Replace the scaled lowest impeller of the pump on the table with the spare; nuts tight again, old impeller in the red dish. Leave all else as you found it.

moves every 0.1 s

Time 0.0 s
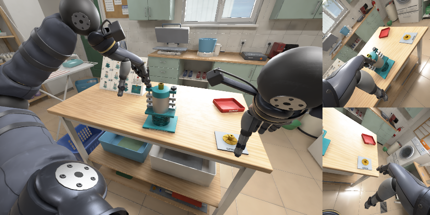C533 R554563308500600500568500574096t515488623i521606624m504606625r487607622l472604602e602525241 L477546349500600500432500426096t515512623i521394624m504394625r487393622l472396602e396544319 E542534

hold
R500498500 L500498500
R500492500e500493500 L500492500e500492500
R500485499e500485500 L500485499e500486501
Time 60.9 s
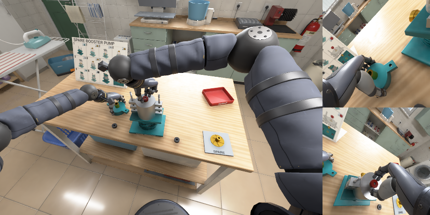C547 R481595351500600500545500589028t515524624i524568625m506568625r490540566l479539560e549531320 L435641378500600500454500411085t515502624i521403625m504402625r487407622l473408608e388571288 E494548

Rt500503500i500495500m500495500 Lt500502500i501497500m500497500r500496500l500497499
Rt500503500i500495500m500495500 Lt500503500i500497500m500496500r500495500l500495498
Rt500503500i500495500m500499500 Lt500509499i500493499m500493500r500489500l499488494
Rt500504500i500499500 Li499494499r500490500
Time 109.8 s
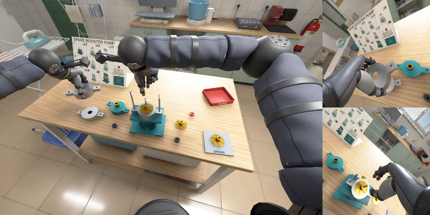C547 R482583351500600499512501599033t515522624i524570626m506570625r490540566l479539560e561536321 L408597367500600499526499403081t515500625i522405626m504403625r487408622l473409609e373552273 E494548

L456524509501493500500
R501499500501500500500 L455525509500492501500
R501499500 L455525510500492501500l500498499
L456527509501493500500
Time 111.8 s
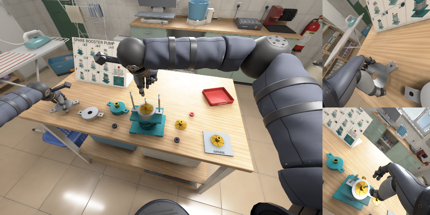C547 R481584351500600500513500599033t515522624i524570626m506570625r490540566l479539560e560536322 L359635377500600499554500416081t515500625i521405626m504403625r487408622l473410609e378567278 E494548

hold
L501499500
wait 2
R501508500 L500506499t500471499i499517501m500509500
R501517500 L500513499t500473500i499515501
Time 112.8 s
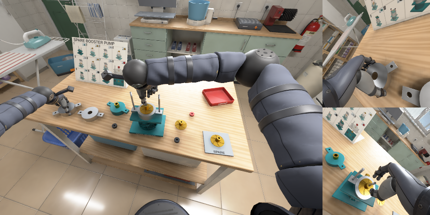C547 R482599351500600500513500599033t515522624i524570626m506570625r490540566l479539560e560545323 L359642377500600500554500416083t515502624i521405626m504403625r488408621l473410609e380570279 E494548

R500529499t500505500m500495500e498513501 Lt500501500i500497500m500497500r500497500l500498499
R500519500t500505500i500493500m500495500 Lt500502500i500496500m500496500r500496500l500497499
R500509500t500505500i500493500m500495500 Lt500503500i500496500m500495500r500495500l500496498
R500503500t500504500i500493500m500495500 Lt500509499i500493499m500493500r500491500l499488494
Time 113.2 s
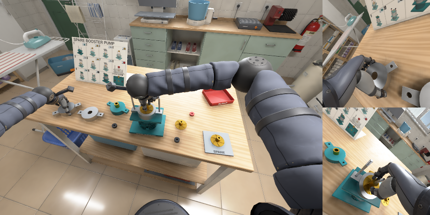C547 R482608351500600500513500599021t515528624i524563626m506565625r490540566l479539560e559549323 L359642377500600500554500416090t515505624i522400625m504399625r488404621l473406608e380570279 E494548

Rt500504500i500493499m500495500 Lr500492500l500491496
Rt500499500i499498499m500495500 Lt500505499r500493500l499490495
Rm500495500 Lr500496500l499494497
Rt500503499i499497499m500499499
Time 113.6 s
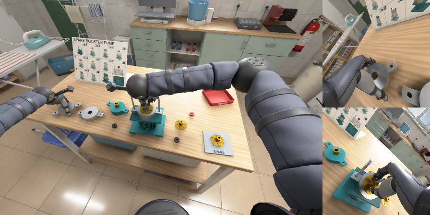C547 R482608351500600500513500599017t515528625i524560626m506560626r490540566l479539560e559549323 L359642377500600500554500416096t515512623i522395624m504394625r487394622l473397603e380570279 E494548

Rt501511497i499493498m500497498r500500499l500500499
Rt502517496i499491498m500495497r500500497l501500497
L500498499
Ri498491497m499494497r500500497 L500491500
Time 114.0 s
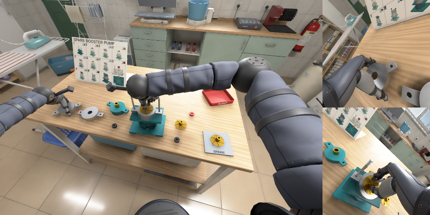C547 R482608351500600500513500599014t515530624i524559626m507560625r490540564l479539558e559549323 L359641377500600500554500416096t515512623i522395624m504394625r487393622l472396602e379570279 E494548

R500498500r500500497l501501497 L501483500
R500491500 L506477499500501500500
R500482500r500500497 L513475497499503500500
R501472499t502516495i498489497m500494498r500500497l500500498 L526473494500505500500e489484489
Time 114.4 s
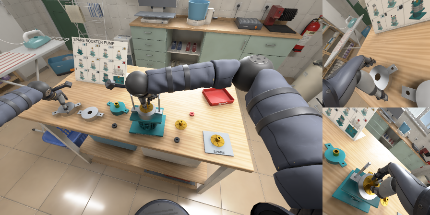C547 R482605351500600500513500599014t514530624i524559626m506559625r490540561l479540555e559547323 L362633377500600500552500415096t515512623i522395624m504394625r487393622l472396602e377566277 E494548

R501464499i498490497l500500498 L537473491500507500500
R501460499t502517494i498489496r500501497l500500498e501477497 L545474490500508500500
R500461500t502519493i498488495m500492496l500501498 L548476490499508499500
R500463500t502520493i498487495 L549478489499508499500
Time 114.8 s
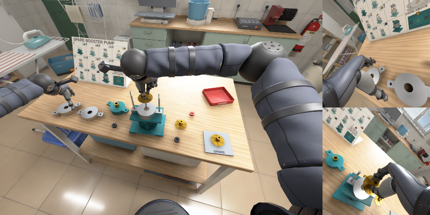C547 R482588351500600500513500599013t514531624i524559626m506559625r490541558l479540552e560539322 L380621373500600500543500410096t515512623i522395624m504394625r487393622l472396602e373560272 E494548

R501467500r499501499 L549479489500508500500
R503477506500496500500l500501499 L549479490500508500500
R507489514500492500500 L550480490499508499500e502491504
R514503524500488500500r500501499 L551480490499508499500e504491507
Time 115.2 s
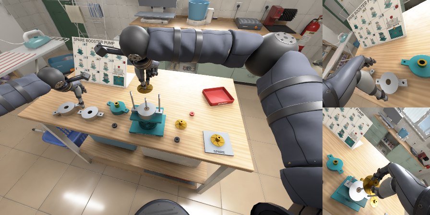C547 R483578353500600500509500600013t514531624i525559626m506559625r490542557l478541551e563534321 L399613369500600500533501406096t515512623i522395624m504394625r487393622l472396602e373557273 E494548

R521516532500484500500 L551480490499508500500e506492510
R527527533500481500500 L551482490499508500500e507494511
R529532531500479500500 L551482490500509500500e509492514
R530537526500478501500 L550481489500509500500
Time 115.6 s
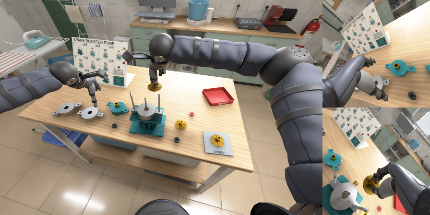C547 R493588367500600500480500598013t514531624i525559626m506559625r490542556l478542551e576543320 L423604364500600500520500402096t515512623i522395624m504394625r487393622l472396602e375554277 E494548

R530540521500479501500e534525491 L549481489500508499500
R529542516501479500500e530524490 L550481489499508499500
R528545512501478500500t504519494r500501500e527524489 L550482489499508500500
R526549508500478501500e521525490 L550483490500508500500
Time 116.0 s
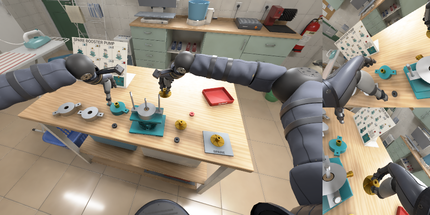C547 R506607375501600500449500586013t514531624i525559626m506559625r490542556l478542551e589554316 L445596359500600500508500400096t515512623i522395624m504394625r487393622l472396602e382550285 E494548

R523548506500479501500e517525490 L551483490500508500500
R518548503500480500500e509525493 L551483489500508500500
R513545501500482500500e504522495 L549483489500508500500
R507534500501486501500e501517497 L547484490500508499500
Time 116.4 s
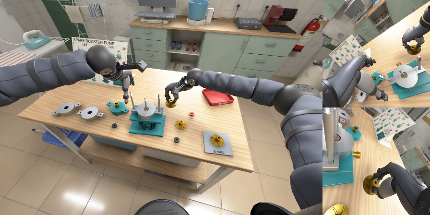C547 R514628377500600499426501568013t514531624i525559626m506558624r490543556l478542551e593564313 L467589354500600500495500400096t515512623i522395624m504394625r487393622l472396602e392546294 E494548

R503522499501491500500 L543485491500507499500
R501511499500495500500 L533489492500505500500
L522492494500503500500
L510495497
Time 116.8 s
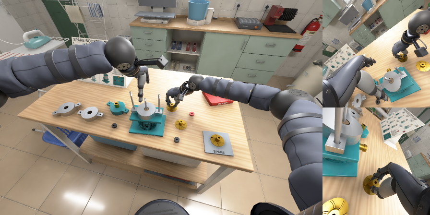C547 R515634377500600500420500561013t514531624i525559626m506558624r490543556l478542551e593568312 L482584351500600500488500401096t515512623i522395624m504394625r487393622l472396602e402543300 E494548

hold
L499500500
hold
hold
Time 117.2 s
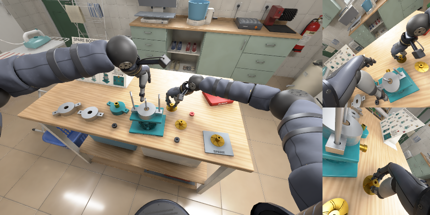C547 R515634377500600500420500561013t514531624i525559626m506558624r490543556l478542551e593568312 L483583351500600500487500401096t515512623i522395624m504394625r487393622l472396602e403543300 E494548

L500500500500501500500
hold
Ri496487495m500494498
L500500499
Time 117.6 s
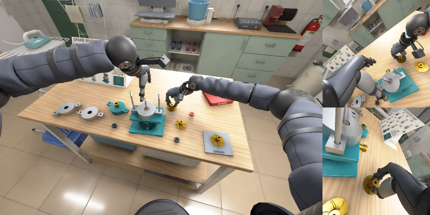C547 R515634377500600500420500561013t514531624i525559626m506558624r490543556l478542551e593568312 L483583351500600500487500401096t515512623i522395624m504394625r487393622l472396602e402543300 E494548

hold
R500503500 L500504499
R500511500 L500511500
R500515499 L500521500
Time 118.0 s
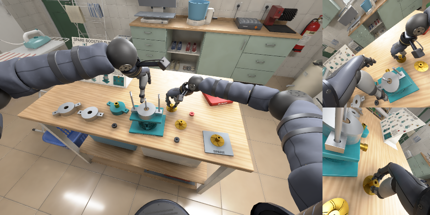C547 R515636377500600500420500561013t515531624i523559626m506558625r490543556l478542551e593569312 L483585351500600500487500401096t515512623i522395624m504394625r487393622l472396602e402544301 E494548

R500515500 L499531499
R500510500t502510498i499493498m500497499 L499538499
Rt499500500i500499500m500499500 L500540500e499519501
R500501500500499500500t500499500i500502500m500502500 L500540499e501519500
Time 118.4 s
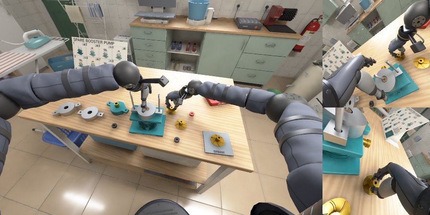C547 R515641377500600500420500561014t515530625i524560626m506559625r490543556l478542551e592571312 L483601351500600500487500401096t515512623i522395624m504394625r487393622l472396602e402553301 E494548

Rt500498500i500503500m500503500 L500538499e501518500
Rt500497500i500504500m500504500 L500532500t500490501i499504501m500505500r500505500l500503502
Rt500493499i500510499m500509500r500499502l500499501 L500523500
Rm500509500r500500504l500498505 L500513500i500507501m500505500r500505500l500503502
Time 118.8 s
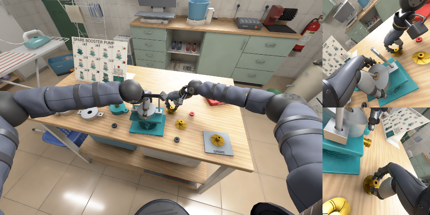C547 R515641377500600500420500560023t514526624i524565626m506563625r490543556l478542551e592571312 L483614351500600500486500401092t515504624i521398625m504397625r488397622l472398603e402559300 E494548

Rt500497500r500499504l500499504 Lt500494500i500506500m500505500r500505500l500504502
Ri500502500r500498507l501498504 Lt500498500m500505500r500505500
Rr500498505l501499504 Li500499500m500505500r500505500l500503502
Rr500499504l501499504 Lt500494501i500502501m500501501r500506500l500504502
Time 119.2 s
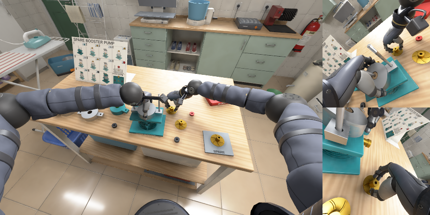C547 R515641377500600500420500560033t514523624i524571625m506570625r490540564l479539556e592571312 L483616351500600500487500401085t516502624i521402625m504402625r488403622l472402605e402560300 E494548

Rr500500502 Lt500485501i500507501m500502500l500504502
Lt500477500i500511501m500504500
Rr500500501l500500501 Lt500475500i500512501m500506500r500503500
L500500500
Lt500477500r500504500
Lm501506500
Li499511501
hold
R499500500
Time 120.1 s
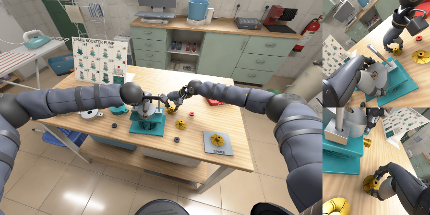C547 R515641377500600500420500560033t514523624i524571625m506570625r490541566l479539559e592571312 L483616351500600500487500401082t516500624i521403625m504402625r487407621l472406607e402560301 E494548

hold
hold
hold
L500492500t500467498i499516502m500509501r501505501
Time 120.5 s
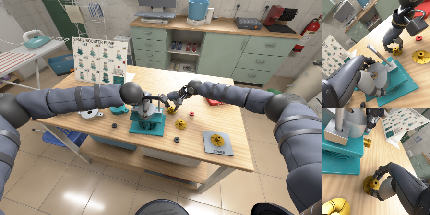C547 R515641377500600500420500560033t514523624i524571625m506570625r490541566l479539559e592571312 L483616351500600500487500401082t516500624i521403625m504402625r487407621l472406607e402560301 E494548

L499483500t501465497i499517501m500509500
L499472500t501464497i499518501m500510500l500501500
L500464501r501504500
L500460501
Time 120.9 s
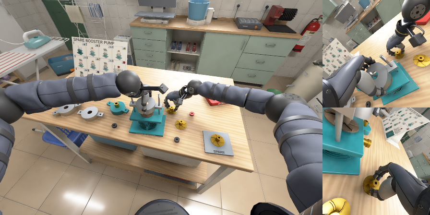C547 R515641377500600500420500560033t514523624i524571625m506570625r490541566l479539559e592571312 L482603351500600500486500401081t516499625i521404625m504402625r487407622l472407607e401555301 E494548

L500460501e500477500
L500460501e502475500
R500499500 L500460501
R500493500 L500460501
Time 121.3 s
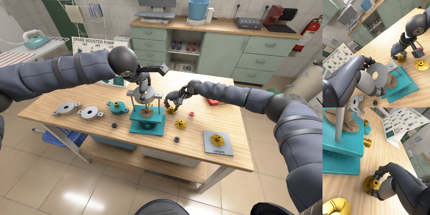C547 R515640377500600500420500560033t514523624i524571625m506570625r490541566l479539559e592571312 L482587351500600500486500401081t516499625i521404625m504402625r487407622l472407607e402546300 E494548

R500484500501501500500 L499461501
R500473499500506500500 L494468503
R498462499500511500500e506477501 L486476505
R494454500500516500500e501472504 L472483510
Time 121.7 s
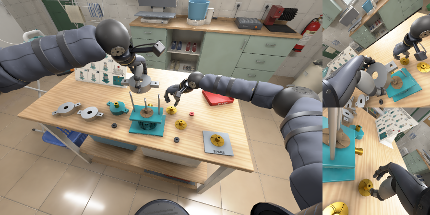C547 R514627377499600500427499569033t514523624i524571625m506570625r490541566l479539559e594565312 L478575353500600500486500401081t516499625i521403625m504402625r487407622l472407607e400540299 E494548

R489452499500519500500 L459490514t499465496r501505500
R484453498500520499500 L451497517
R480454496500521499500 L449501519
R476457492499521500500 L450505519e477508482
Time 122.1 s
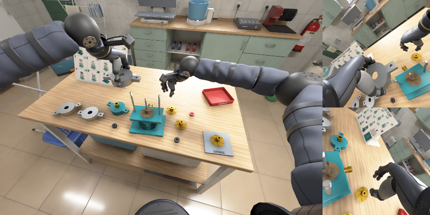C547 R507607376500600500452500588033t514523624i524571625m506570625r490541566l479539559e591555315 L457574361500600500486500401081t515499624i521403625m503402625r487406621l472407607e390543292 E494548

R473459489499520500500 L451507518e479507482
R471463484500520500500 L451509518e482506483
R469467479500521500500e466475510 L451511518
R468472473500521500500 L451513518
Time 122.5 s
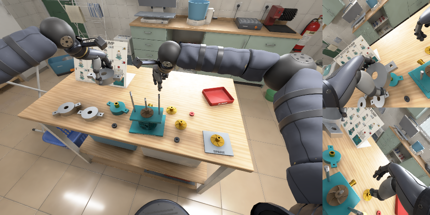C547 R494591368499600500481500598033t514523624i524571625m506570625r490541566l479539559e579545319 L436579369500600500486500401081t515499624i521403625m504402625r487406621l472407607e382546284 E494548

R469476469500520500500 L453515518
R473482467500518500500 L457519516
R478486468499517500500 L463521514
R485492474499513500500 L476520509
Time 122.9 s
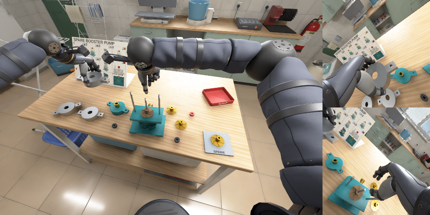C547 R483584354499600500508500600033t514523624i524571625m506570625r490541566l479539559e564538322 L418588376501600499486500401081t515499624i521403625m503402625r487406621l472407607e379551281 E494548

R492495482500508499500 L488516504t501466497i498519501
R497498490500504499500 L496508501
L500501500
hold
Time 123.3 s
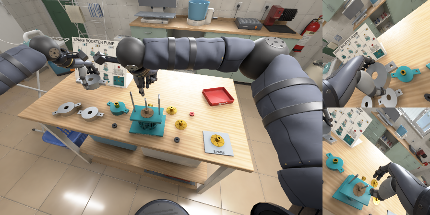C547 R481583351500600501513499599033t514523624i524571625m506570625r490541566l479539559e559537322 L416591376500600500486500401081t515499624i521403625m503402625r487406621l472407607e378553280 E494548

R501500500 L501499500
hold
hold
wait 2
L501498499
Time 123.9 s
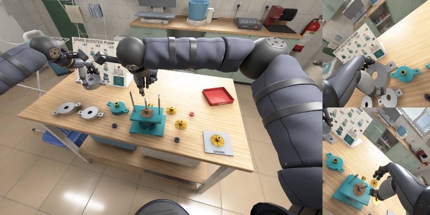C547 R481584351500600500513500599033t514523624i524571625m506570625r490541566l479539559e559537322 L416591376500600500487500401081t515499624i521403625m503402625r487406621l472407607e378553280 E494548

hold
L501498499
hold
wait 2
R500507500
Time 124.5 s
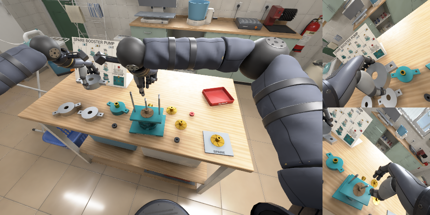C547 R481584351500600500513500599033t514523624i524571625m506570625r490541566l479539559e559537322 L416591376500600500487500401081t515499624i521403625m503402625r487406621l472407607e378553280 E494548

R500516500
R501526499e501512502
R501534499e501514502
R500539500e500517502
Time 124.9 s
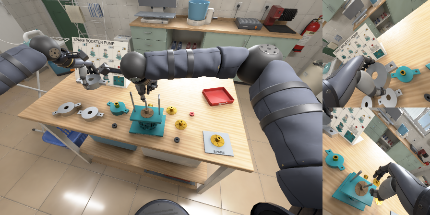C547 R482594351500600500513500599033t514523624i524571625m506570625r490541566l479539559e560542322 L416591376500600500487500401081t515499624i521403625m503402625r487406621l472407607e378553280 E494548

R500539500
R500538499
R500535499t501505500i500496500m500496500
R500526500t501506500i500495500m500495500
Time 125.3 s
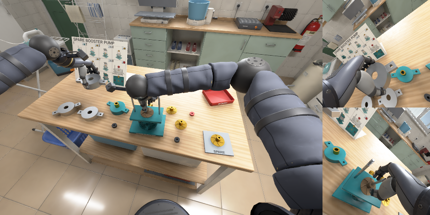C547 R482610351500600500513500599031t515524624i524570625m506570625r490541566l479539559e559551323 L416591376500600500487500401081t515499624i521403625m503402625r487406621l472407607e378553280 E494548

R500517500i500495500
R501508499t500505500i500495500m500495500
Rt500504500i500495500m500495500
Rt500499500i500495500m500495500
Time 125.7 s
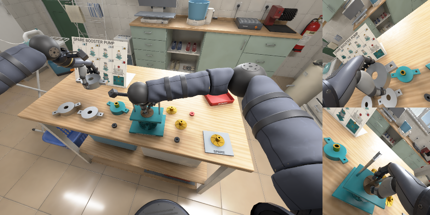C547 R482615351500600500513500599019t515530625i524563625m506563625r490541566l479539559e559553323 L416591376500600500487500401081t515499624i521403625m503402625r487406621l472407607e378553280 E494548

R500500500t500498500i500495500m500495500
Rt500501500i500499500m500499500
Rt500510498i499497499m500497499r500500499l500500499
Rt501518495i499495498m500495497r500500497l500500498
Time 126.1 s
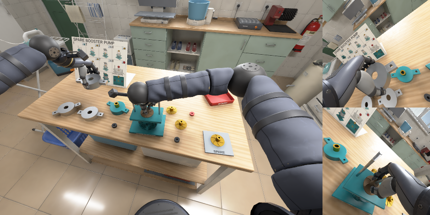C547 R481615351500600500513500599016t515530625i523560625m506561625r490541565l479539559e558553323 L416591376500600500487500401081t515499624i521403625m503402625r487406621l472407607e378553280 E494548

Rt502522493i499491497m499491496l501500497
Rt502520493m499491495r500500497
Ri498490496m499490495r500500497l501501497
R500498500
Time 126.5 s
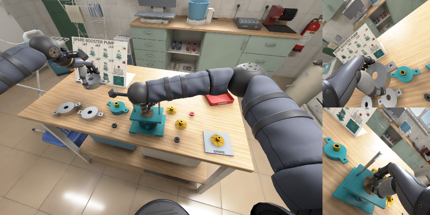C547 R481615351500600500513500599013t515532624i524560625m506560625r490540562l479539556e558553323 L416591376500600500487500401081t515499624i521403625m503402625r487406621l472407607e378553280 E494548

R500491499m500490496r500500497l500500498
R501482499t501513496i499494498m500493497r500500497l500500498
R501472499l500500498e503481499
R500464500t501515496i499493498r500501497l500501498 Le499498500
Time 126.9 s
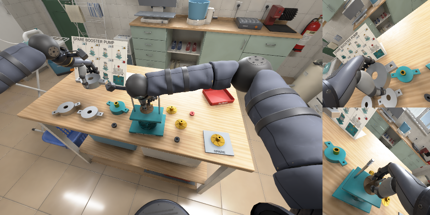C547 R482606351500600500513500599014t515531624i523560625m506560625r490540559l479540553e559548323 L416590376500600500487500401081t515499624i521403625m503402625r487406621l472407607e378552280 E494548

R500460500t501517495i499492498m500492497
R501461500t501519494i499491497m500491496l500501499
R501463499i499490497m500490496r499501499l500501499
R500462500t501519493
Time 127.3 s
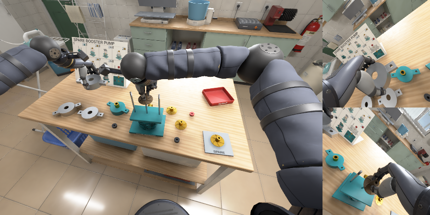C547 R482590351500600500513500599013t515532624i524559625m507561625r490542557l478541551e560541322 L416591376500600500487500401081t515499624i521403625m503402625r487406621l472407607e378553280 E494548

R500462500r499501499l500501499
R502465500
R509472503
R519481508
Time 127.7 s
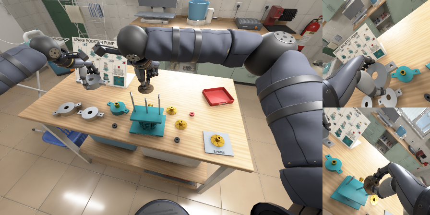C547 R484577352500600500513500599013t514532624i524559625m507561625r490542556l478542551e561534321 L416591376500600500487500401081t515499624i521403625m503402625r487406621l472407607e378553280 E494548

R532492514 L501499500
R542500519t503519494i498492497m499489495r500501500e538503494
R547506522e542506492
R548509522e543509490 Lt502466497i498520501
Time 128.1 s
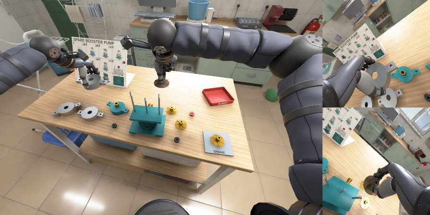C547 R502578361500600500513500599013t515532624i524559625m507561625r490543556l478542551e576535318 L416591376500600500487500401081t515499624i521403625m503402625r487406621l472407607e378553280 E494548

R547512521e540512489
R546514521e536512488
R546516522e533512487
R547517522e533513485
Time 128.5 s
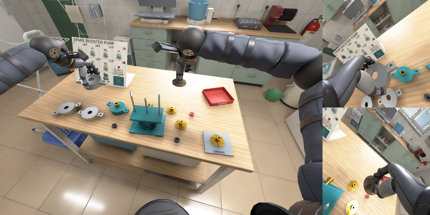C547 R522584370500600500513500599013t515532624i524559625m507561625r490543556l478542551e592540313 L416591376500600500487500401081t516499624i521403625m503402625r487406621l472407607e378553280 E494548

R546518521e529512485
R546518521
R545519520
R545520520
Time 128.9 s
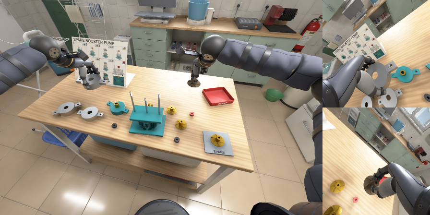C547 R542593380500600500513500599013t515532624i524559625m507561625r490543556l478542551e603546307 L416591376500600500487500401081t516499624i521403625m503402625r487406621l472407607e378553280 E494548

R544521520
R544522520e515508488
R544522520 Lt500466497m501510500r502506500
R544523520
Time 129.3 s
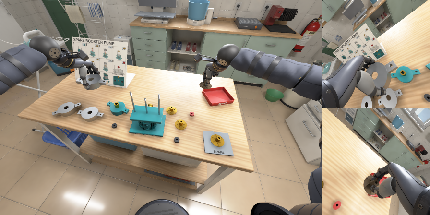C547 R562603389500600500513500599013t515532624i524559625m507561625r490543556l478542551e610550302 L416591376500600500487500401081t516499624i521403625m503402625r487407621l472407607e378553280 E494548

R543525520
R542525520
R541527519t504519494
R539529518
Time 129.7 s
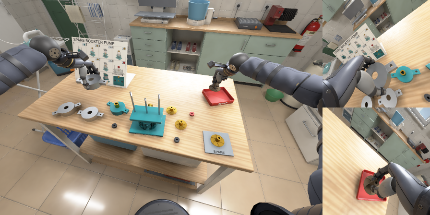C547 R578613396500600500513500599013t515532624i524559625m506561625r490543556l478542551e611556300 L416591376500600500487500401081t516499624i521403625m503402625r488407621l472407607e378553280 E494548

R535530516e495511505
R530530514
R519525509
R509519504 Lt499466497i499520501
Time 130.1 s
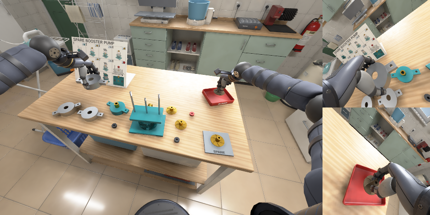C547 R591627403500600500513500599013t517532624i524559625m506560625r490543556l478542551e609561302 L416591376500600500487500401081t516499624i521403625m503402625r488407621l472407607e378553280 E494548

R503509501
R500502500500500500500
hold
hold
Rt501519493i498491496
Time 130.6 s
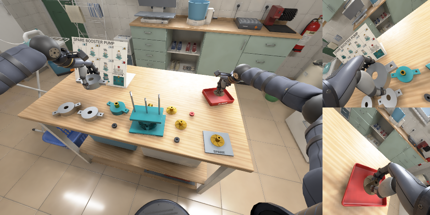C547 R592629403500600500513500599013t517532624i524559625m506560625r490543556l478542551e608563303 L416591376500600500487500401081t515499624i521403625m504402625r488406621l472407607e378553280 E494548

hold
hold
R499498498
hold
